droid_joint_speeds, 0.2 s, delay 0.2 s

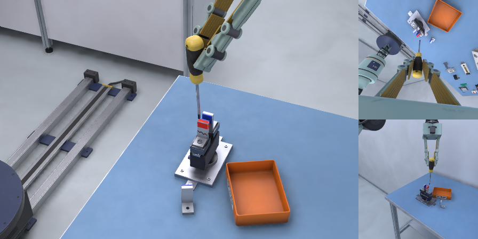R joints -4 63 32 -19 111 138, 960 -43 323, -41 -34 -85, 67 -74 -3, 32. Torso joints 166. Camera 1260 -827 881, -31 69 -65, 92 40 -1

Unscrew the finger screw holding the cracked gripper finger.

[-0.04, 0.08, -0.01, -0.08, 0.00, 0.10, 1.00, 0.000]
